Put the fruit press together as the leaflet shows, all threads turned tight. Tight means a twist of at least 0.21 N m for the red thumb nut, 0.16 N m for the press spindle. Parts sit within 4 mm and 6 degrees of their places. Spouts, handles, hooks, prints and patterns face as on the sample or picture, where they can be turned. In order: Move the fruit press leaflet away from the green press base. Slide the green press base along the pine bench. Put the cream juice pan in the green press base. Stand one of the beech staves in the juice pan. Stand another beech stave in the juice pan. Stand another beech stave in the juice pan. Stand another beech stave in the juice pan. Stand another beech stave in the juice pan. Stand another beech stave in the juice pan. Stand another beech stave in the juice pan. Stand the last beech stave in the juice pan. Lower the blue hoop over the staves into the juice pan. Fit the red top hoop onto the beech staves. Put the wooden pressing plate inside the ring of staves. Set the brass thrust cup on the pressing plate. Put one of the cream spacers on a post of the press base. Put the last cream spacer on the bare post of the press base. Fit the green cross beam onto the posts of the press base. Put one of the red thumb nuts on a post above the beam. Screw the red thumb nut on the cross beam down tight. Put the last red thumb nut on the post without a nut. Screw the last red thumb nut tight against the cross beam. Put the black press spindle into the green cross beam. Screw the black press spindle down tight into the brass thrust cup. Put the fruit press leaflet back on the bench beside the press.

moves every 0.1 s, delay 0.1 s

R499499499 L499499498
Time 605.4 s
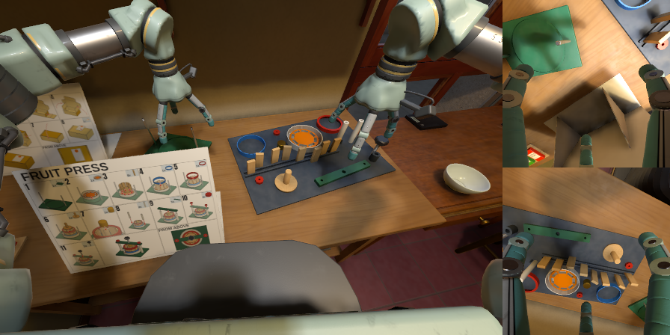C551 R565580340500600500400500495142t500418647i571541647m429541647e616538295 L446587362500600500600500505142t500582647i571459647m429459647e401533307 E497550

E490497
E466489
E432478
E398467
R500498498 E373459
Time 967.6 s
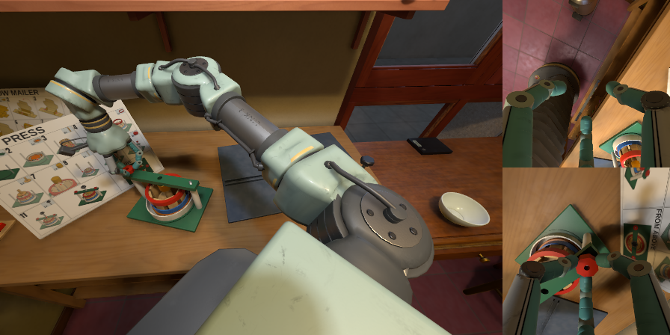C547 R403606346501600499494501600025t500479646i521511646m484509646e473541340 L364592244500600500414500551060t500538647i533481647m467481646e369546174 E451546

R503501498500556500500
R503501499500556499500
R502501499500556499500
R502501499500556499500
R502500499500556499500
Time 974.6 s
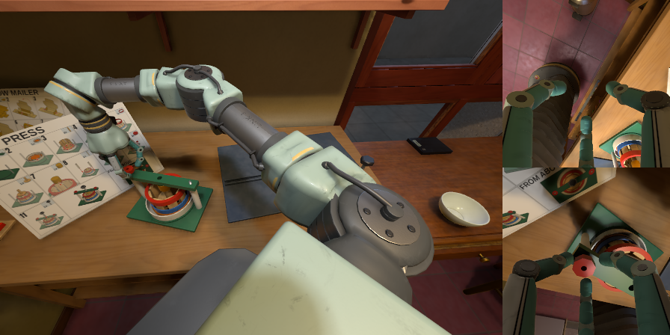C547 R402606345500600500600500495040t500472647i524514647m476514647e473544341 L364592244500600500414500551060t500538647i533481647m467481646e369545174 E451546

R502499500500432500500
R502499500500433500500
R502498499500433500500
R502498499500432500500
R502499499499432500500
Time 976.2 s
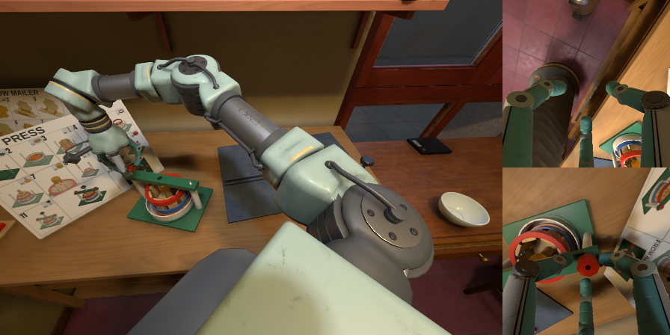C547 R402606346501600500447500585039t500473647i524514647m476513647e473540340 L364592244500600500414500551060t500538647i533481647m467481646e369546174 E451546

R501498499500504500500t500506500i496497500m505497500
R502498500500523500500t500502499i497498498m502499499
R502499500500546500500t500506497i492495495m508496496
R502499500500563501500t500509495i487493493m512493493
R502499500500570500500m512493494
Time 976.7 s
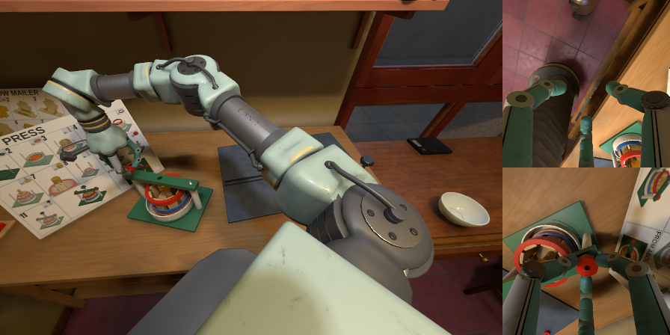C547 R402605345501600500466500594027t500479647i520511647m482510647e473541340 L364592244500600500414500551060t500538647i533481647m467481646e369546174 E451546

R502498500501571500500t500510496i486493494m513493494
R502498500500572500500t500511495i484492492m514493493
R502498500501572500500t500512494i483491491m515492492
R503498500500572501500i483491492
R503498500501572500500t500512495m516493492
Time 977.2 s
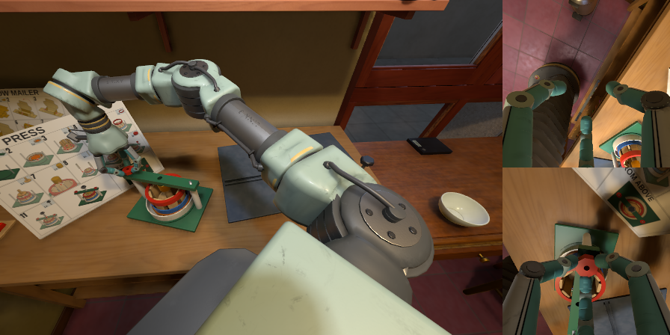C547 R402606345501600500563500578025t500479646i519510646m483509646e473542340 L364592244500600500414500551060t500538647i533481647m467481646e369546175 E451546

R503498501500572500500
R503498501500572500500
R503498501500572500500
R503498501501572500500e498512499
R503498501501572500500
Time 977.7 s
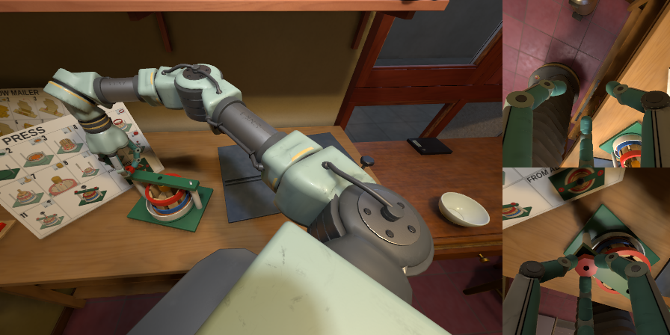C547 R402606345500600500599500484025t500479646i518510646m483508646e473545341 L365592244500600500414500551060t500538647i533481647m467481646e369546175 E451546

R504498501500572500500
R504498501500572500500
R504498500500572500500
R504498500500572500500
R504498500500571500500i485490492m518494491
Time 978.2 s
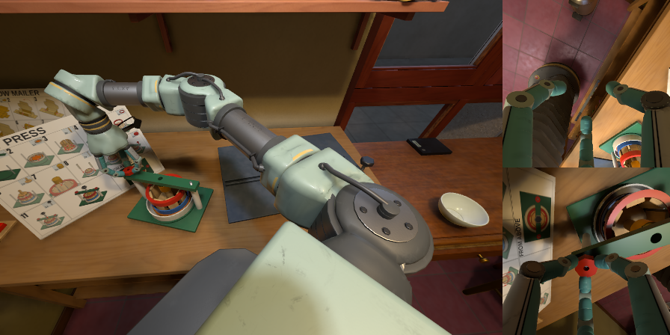C547 R402606345500600500536500407025t500479646i518511646m482508646e474549341 L365593244500600500414500551060t500538647i533481647m467481646e369546174 E451546

R504498500500571500500
R504499500500572499500
R504499499500572499500
R504498499500572500500
R504498499500572500500
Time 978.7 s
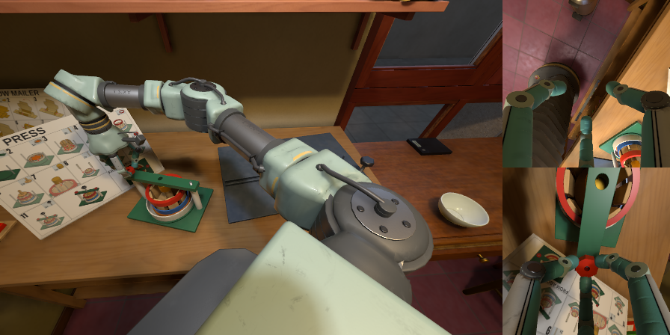C547 R402606346500600500438501422025t500480646i518511647m482510646e473553341 L365593244500600500414500551060t500538647i533481647m467481646e369546174 E451546

R504499499500572500500
R503499499500572500500e495514495
R503499499500571500500
R503499499500568500500
R503498499500548500500
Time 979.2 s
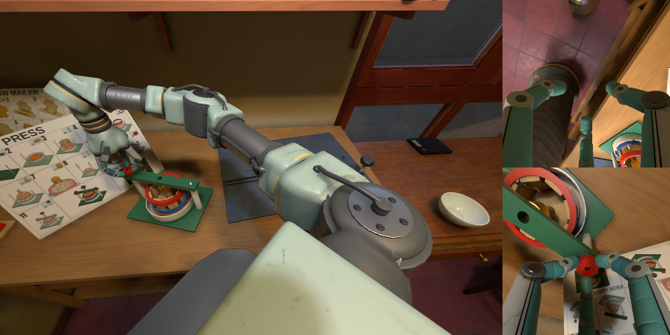C547 R402605346500600500401500515025t500480646i519511647m483510646e472556341 L364592244500600500414500551060t500538647i533481647m467481646e369545174 E451546

R502498499500526500500
hold
Rt500507497i488494494m511495495
hold
Ri487493494
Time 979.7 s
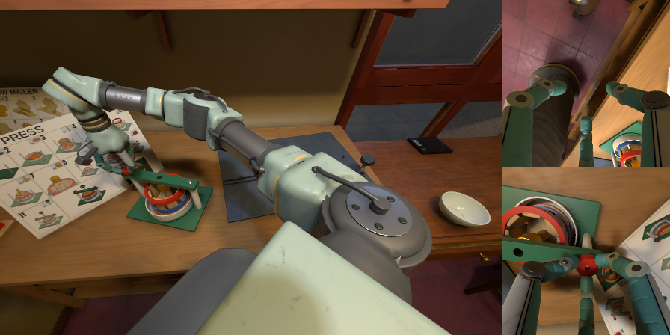C547 R402605345500600500416500554025t500480646i520511647m483511646e472558340 L364592244500600500414500551060t500538647i533481647m467481646e369545174 E451546

hold
R502498499
R502498498
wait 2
Rt500506498i489495496m509495496
R502498499500496500500t500502499i496498499m503498499
R502498499500478500500t500499500i501500500m499500500
R502498499500457500500t500498500i502501500m499501500
R502498499500440500500t500497500i503501500m498502500
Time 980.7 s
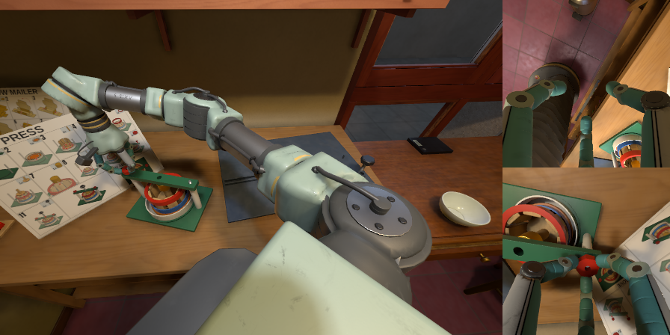C547 R402605345500600500413500549027t500479646i520512647m482511647e472557340 L364592244500600500414500551060t500538647i533481647m467481646e369545174 E451546

R502498499499434500500t500495500i504502500m498503500
R501498499499433500500t500495500m496503499
R501499500499433500500t500496500m497503499
R502499501500432500500m497501500
R502499500500432500500m499500500
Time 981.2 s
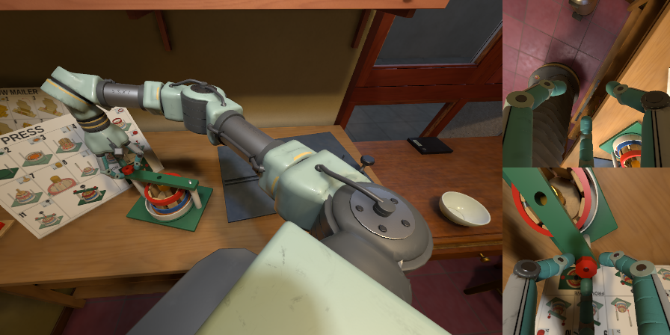C547 R402605345501600500408501461038t500473646i524514647m477514646e472553341 L364592244500600500414500551060t500538647i533481647m467481646e369545174 E451546

R503499500500432500500
R502498500500432501500
R502499500500432500500e499497498
R502498500500433500500
R502499499500433500500
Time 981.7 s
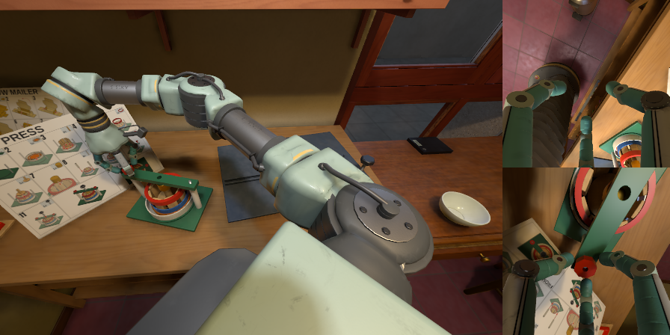C547 R402605345500600500483500402040t500473646i524514647m476514646e473549341 L364592244500600500414500551060t500538647i533481647m467481646e369545175 E451546

R502499500500432500500
R502499500499432500500
R502498500499432500500
R502499499499432500500
R502498499500432501500
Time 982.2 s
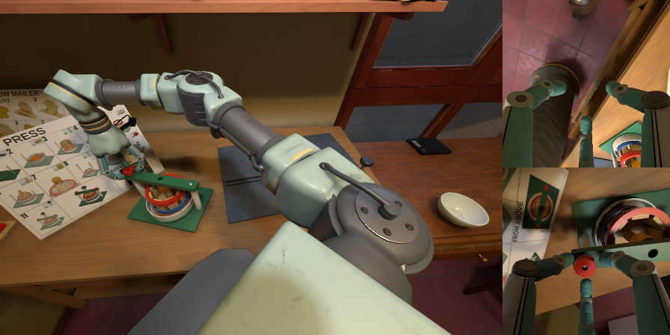C547 R402606345501600500572499431040t500473646i524514647m476514646e473547341 L364593244500600500414500551060t500538647i533481647m467481646e369546174 E451546

R502498500500432501500
R502499500500433500500
R502499500500433500500
R502499499500433500500
R502499500500432500500
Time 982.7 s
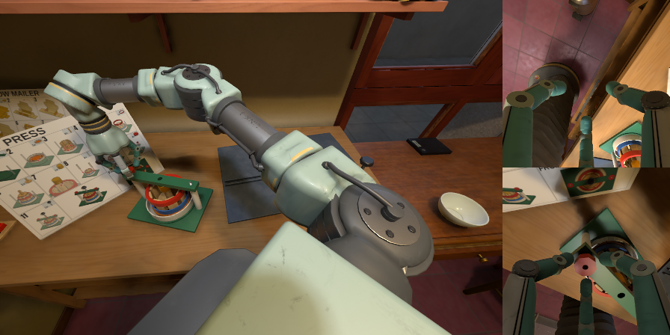C547 R402606345501600500597499522040t500473646i524514647m476514646e473544341 L364593244500600500414500551060t500538647i533481647m467481646e369546174 E451546

R502498500500432500500
R502498500500432500500e495499496
R501498500499432500500
R502499499499432500500
R502499499499432500500
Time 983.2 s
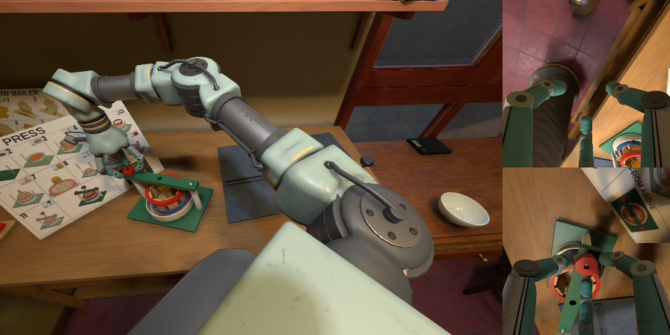C547 R402606345501600500535499594040t500473646i524514647m476514646e473541340 L364592244500600500414500551060t500538647i533481647m467481646e369546174 E451546

R502498500500432500500
R502499500500436500500
R502498500500454500500
hold
hold
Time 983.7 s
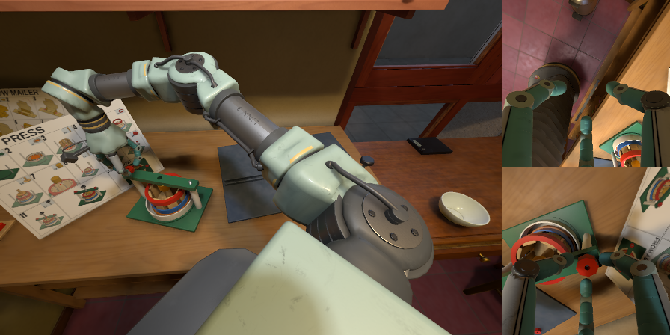C547 R402605345501600500446500584040t500473646i524514647m476514646e472539339 L364592244500600500414500551060t500538647i533481647m467481646e369545174 E451546

hold
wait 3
R502500500
hold
hold
hold
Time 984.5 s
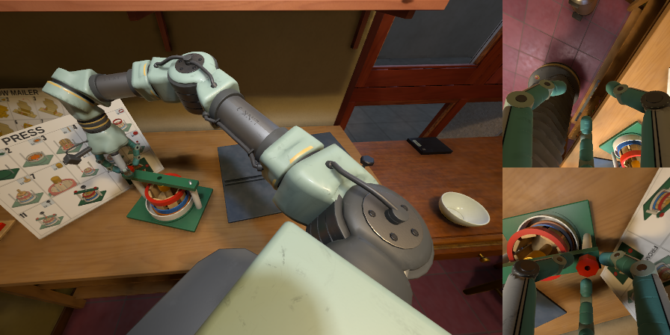C547 R402605345501600500440500580040t500473646i524514647m476514646e472539339 L364592244500600500414500551060t500538647i533481647m467481646e369546174 E451546

Rt500503500i496497499m503498500
Rt500510500i495497499m509495500
hold
R502498500500504501500t500504500i496497500m504498500
R502498500500522501500i499499500
R502499500500544501500t500505497i493496497m507495496
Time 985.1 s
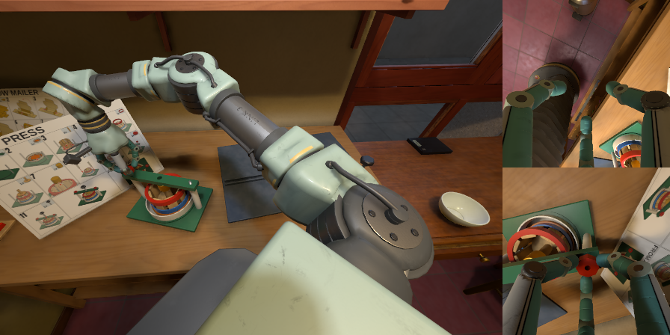C547 R402605345501600500442500581028t500479647i521512647m481511647e472539340 L364592244500600500414500551060t500538647i533481647m467481646e369546174 E451546

R502499500500560500500t500511495i487493493m513492493
R502499500500567500500t500510496i488494495m511493495
R502498500500569500500t500510496i487494494m511493494e496508499
R502498500500569500500t500511495i486493493m513493493
R502499500500569500500t500513494i484492492m514492492
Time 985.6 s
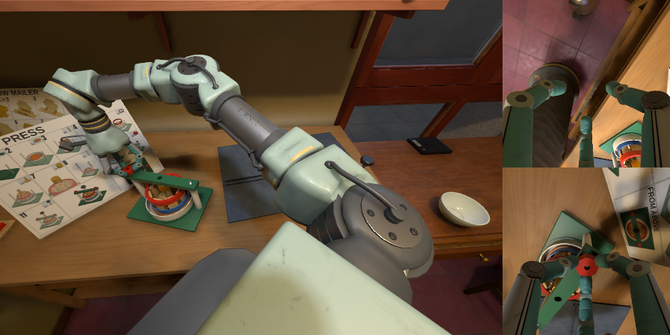C547 R402606345501600500525500597025t500480646i519511646m483510646e473540340 L364592244500600500414500551060t500538647i533481647m467481646e369546175 E451546

R502499501501569500500
R502498501501569500500m514492493
R502498501501569500500i485492493
R503498501500569500500e497509499
R503498501500569500500
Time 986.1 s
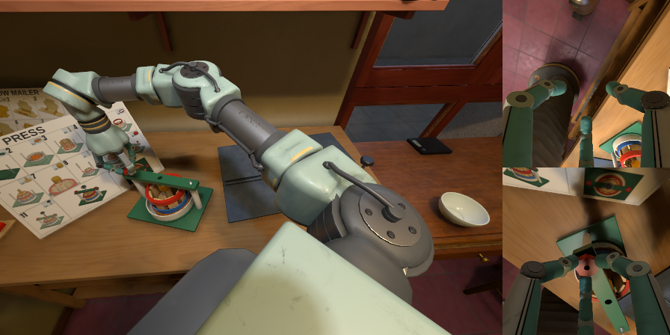C547 R402606345501600500595499531025t500480646i519511646m483509646e473543341 L364592244500600500414500551060t500538647i533481647m467481646e369546175 E451546

R503499501500569500500
R504499501501569500500
R504499501501569500500
R504498501500569500500
R504499501500569500500
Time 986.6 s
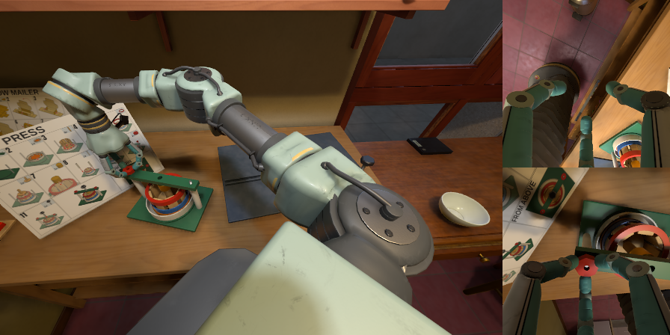C547 R402606345500600500578500437025t500480646i518511646m482509646e473546341 L365592244500600500414500551060t500538647i533481647m467481646e369545175 E451546

R504499500500569500500e495511498
R504499500500569500500e495512498
R504499500500570500500i487491493m516494492e497514498
R504499500500570500500
R504499499500569499500
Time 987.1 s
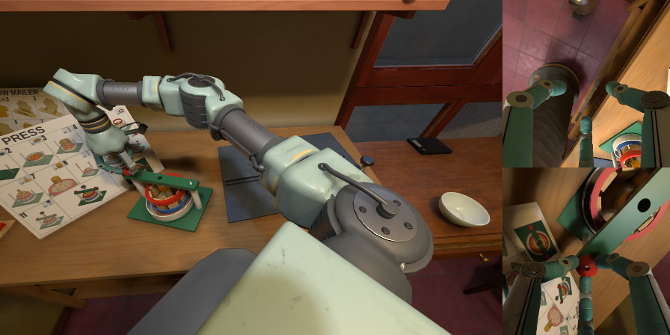C547 R402606346500600500488500401025t500480646i518511646m482509646e473550341 L365592244500600500414500551060t500538647i533481647m467481646e369546174 E451546

R504499499499569499500
R504499499499569500500
R504499499500569500500
R504499498500569500500
R503499498500569500500
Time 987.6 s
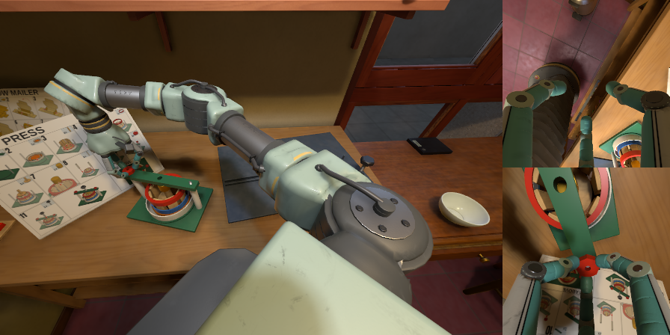C547 R402606346500600500410500457025t500481646i519511646m483511646e473554341 L365592244500600500414500551060t500538647i533481647m467481646e369546174 E451546

R503499498500568500500t500511495i485490492m514491492
R503499498500566500500
R502499498500563500500e494514494
R502499499500547500500
R502499499500527500500
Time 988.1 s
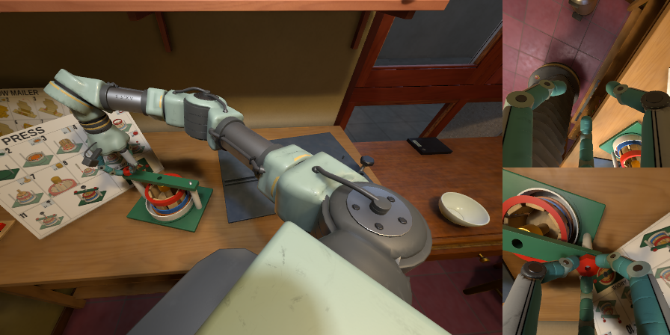C547 R402606345500600500413500550025t500481646i520511646m483510646e472558341 L364592244500600500414500551060t500538647i533481647m467481646e369546174 E451546

Rt500510495i486491493m512493494
Rt500508497i489493495m509494496
hold
Rt500507497i491494496m508495497
Rt500503499i496498499m504498499
R502499500500498500500t500500499i501500500m500500499
R502499500500482500500t500498500i502501500m499501500
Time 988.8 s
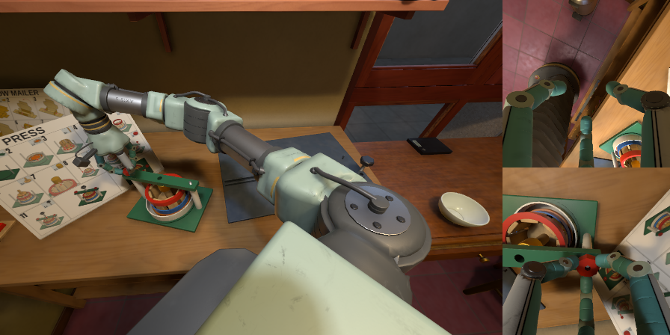C547 R402606345500600500422500562026t500480646i520511646m482511646e472560340 L364593244500600500414500551060t500538647i533481647m467481646e369546174 E451546

R502499500500460500500t500497500i502501500m498501500
R502499500500442500500t500496500i503502500m497502500
R502498499499435500500i503501500e499492499
R502498499499433500500t500497500m498502500
R502498500499433500500t500497500i501500500m498501500
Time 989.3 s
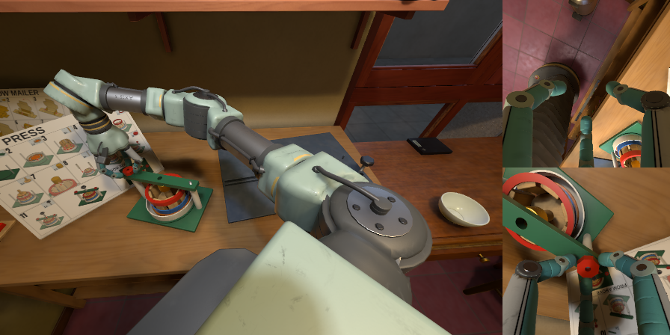C547 R402606345501600500400501502035t500476646i524513646m479513646e472557341 L364592244500600500414500551060t500538647i533481647m467481646e369546174 E451546

R501498500500432500500m498501500
R501498500500432501500
R502499500500432500500t500499500
R502498500500433500500m499500500
R502499500500433500500
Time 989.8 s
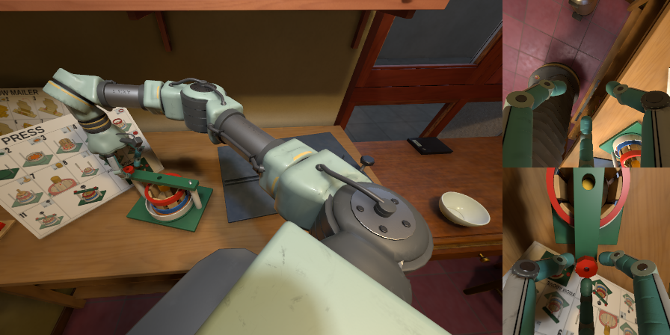C547 R402606345501600500443501418039t500473646i524513646m477514646e473553341 L364592244500600500414500551060t500538647i533481647m467481646e369545174 E451546

R502498500499432500500
R502499500499432500500
R502499500500432500500
R502499499500432501500e496496498
R502499499500432500500
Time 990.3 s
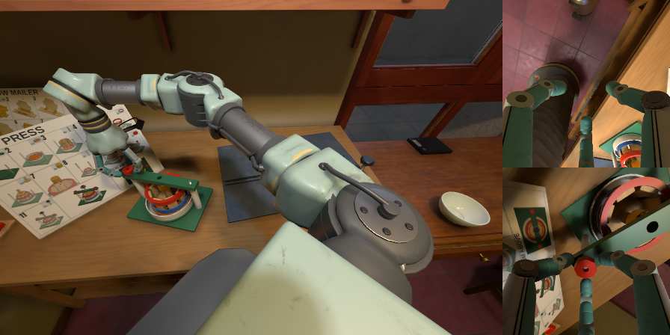C547 R402606345501600500537500407039t500473646i524513646m476514646e473548341 L364592244500600500414500551060t500538647i533481647m467481646e369545174 E451546

R502498500499433500500
R502498500500433500500
R502498500500432500500
R502499499500432500500
R502498500499432500500
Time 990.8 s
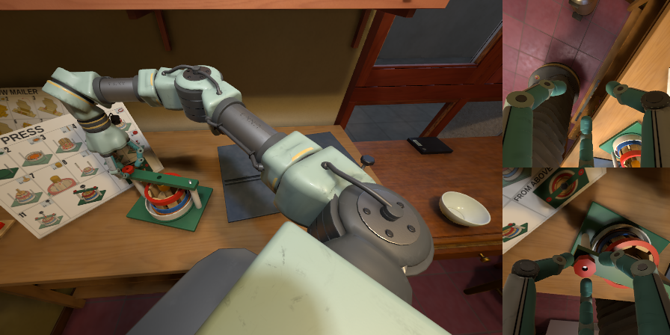C547 R402605345501600500598499480039t500473646i524513646m476514646e473545341 L364591244500600500414500551060t500538647i533481647m467481646e369545174 E451546

R502499500499432500500
R502499500499432501500
R502499499500432501500
R502498500500433501500
R502498500500433500500
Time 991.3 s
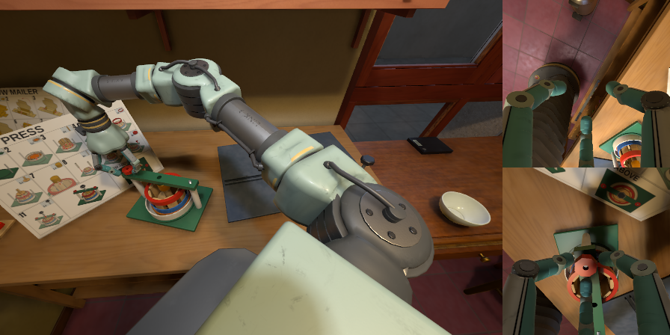C547 R402605345500600500570500571039t500473646i524513646m476514646e473542340 L364591244500600500414500551060t500538647i533481647m467481646e369545174 E451546

R502499500500432500500
R502499499500432500500
R502499499500432500500
R502499499500434500500
R502499500500450500500
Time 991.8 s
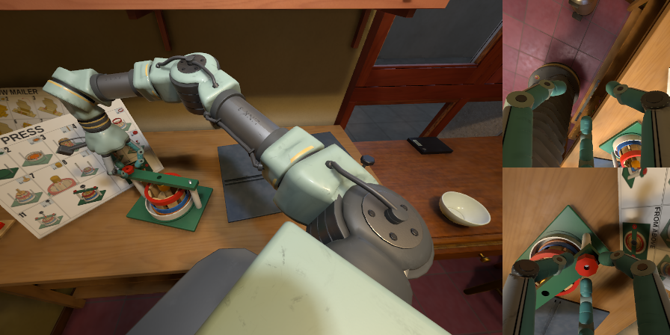C547 R402605345500600500480500598039t500473646i524513646m476514646e473540340 L364591244500600500414500551060t500538647i533481647m467481646e369545175 E451546

R502499500500471500500
hold
hold
hold
Rt500501500i498499500m501499500
R502498500t500509500i491495500m509495500
